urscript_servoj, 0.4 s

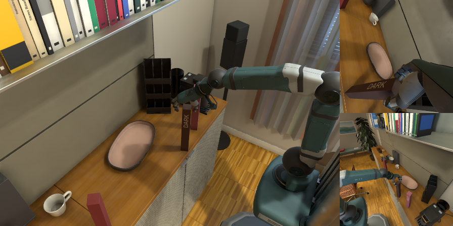R joints -4 -4 113 31 -28, 546 34 1134, 14 -28 -95, 89 45 0, 60, tips 15 10 124, 21 84 125, 4 87 125. Torso joints 591. Camera 144 767 1852, 41 -62 -66, -83 -55 0
servoj([-0.0754, -0.0645, 1.9646, 0.5335, -0.4943])
rq_move(95)
set_thumb([0.015, 0.010, 0.124])
set_index([0.021, 0.084, 0.125])
set_middle([0.004, 0.087, 0.125])
set_torso([0.591])

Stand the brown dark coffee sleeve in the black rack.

servoj([-0.0730, -0.0623, 1.9700, 0.5248, -0.4954])
rq_move(110)
set_thumb([0.015, 0.013, 0.124])
set_index([0.021, 0.078, 0.125])
set_middle([0.004, 0.081, 0.125])
